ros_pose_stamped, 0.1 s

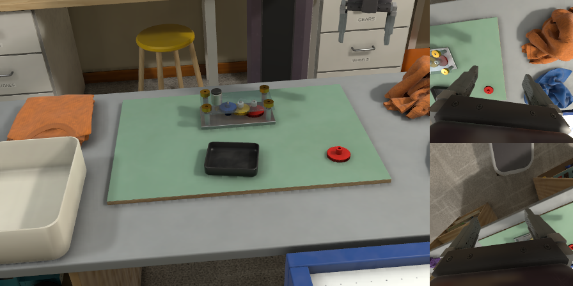R 311 -150 995, 0 0 -100, 0 100 0, 94. L 516 279 975, 0 0 -100, 0 100 0, 94. Base. Camera 1672 205 1493, -78 -21 -59, -23 97 -5
right_pose: {position: {x: 0.3115, y: -0.1499, z: 0.9952}, orientation: {x: 0.000, y: 1.000, z: -0.001, w: 0.001}}
right_gripper: {position: 0.0940}
left_pose: {position: {x: 0.5161, y: 0.2793, z: 0.9754}, orientation: {x: 0.000, y: 1.000, z: -0.001, w: 0.001}}
left_gripper: {position: 0.0940}
base: {forward: 0.0000, left: 0.0000, turn_left: 0.000}

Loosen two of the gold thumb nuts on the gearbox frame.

right_pose: {position: {x: 0.3128, y: -0.1507, z: 0.9945}, orientation: {x: 0.000, y: 1.000, z: 0.000, w: -0.001}}
left_pose: {position: {x: 0.5173, y: 0.2787, z: 0.9750}, orientation: {x: 0.000, y: 1.000, z: 0.000, w: -0.001}}
base: {forward: 0.0273, left: -0.0148, turn_left: 0.025}
